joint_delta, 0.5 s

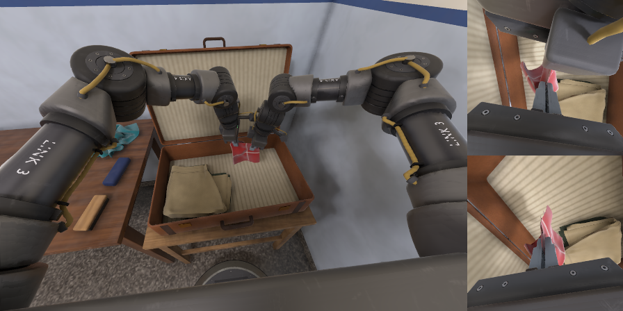R joints 101 24 -110 97 -61 -2 86, 594 -137 225, 24 16 -96, -95 24 -20, 3. L joints 104 -8 -116 68 -56 17 66, 608 -66 244, 15 -20 -97, -95 24 -19, 2. Torso joints 679. Base. Head -6 49. Camera 128 -8 713, 66 -7 -75, -10 -100 0

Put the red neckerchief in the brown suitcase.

R444494468380602472286498 L435454470395530410540498 B500500500
